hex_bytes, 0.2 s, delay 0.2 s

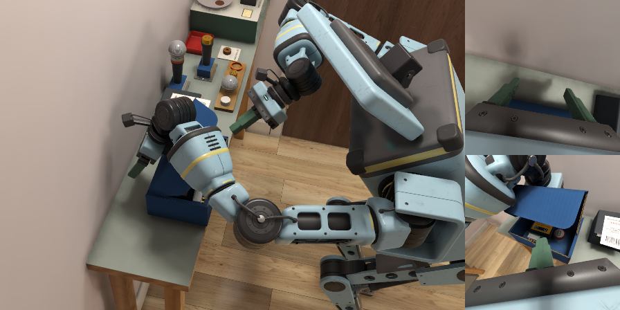R 75 911 876, -75 58 -32, -40 0 92, 0. L -163 994 833, -46 89 8, 18 1 98, 90. Base. Camera 1093, 6 76 65, 100 -7 0

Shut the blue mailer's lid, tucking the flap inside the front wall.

7216E08E0800800800FFF8008008008008008002F8800800800
